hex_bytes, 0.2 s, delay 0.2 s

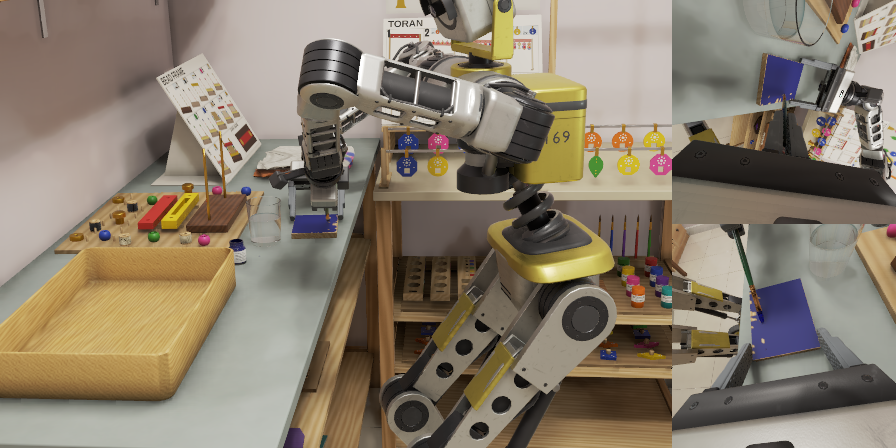R -63 574 1851, -3 67 -74, -100 0 3, 89. L -38 501 1709, 0 63 78, 2 -78 63, 5. Base. Camera 591, -1 31 95, 100 4 0

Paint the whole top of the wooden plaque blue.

8008008008008008004887FA82E7AA800800800FFF800800800
